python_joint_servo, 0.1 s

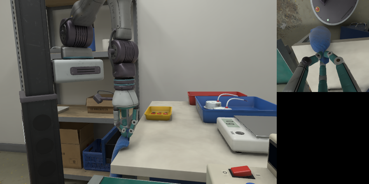R joints 83 58 120 3 -93, 96 -307 796, 0 0 -100, 98 17 0, 0, tips 0 -5 124, 6 4 125, -5 3 127. Torso joints 666. Camera -153 -757 987, 54 83 -14, 83 -55 -3
arm.servo_j([1.452, 1.006, 2.090, 0.048, -1.626])
arm.gripper.move(0.000)
arm.move_thumb(0.000, -0.005, 0.124)
arm.move_index(0.006, 0.004, 0.125)
arm.move_middle(-0.005, 0.003, 0.127)
torso.move(0.666)

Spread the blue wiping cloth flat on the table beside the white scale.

arm.servo_j([1.526, 0.989, 2.202, -0.042, -1.700])
arm.gripper.move(0.057)
arm.move_thumb(0.000, 0.028, 0.097)
arm.move_index(-0.031, -0.018, 0.081)
arm.move_middle(0.036, -0.020, 0.079)
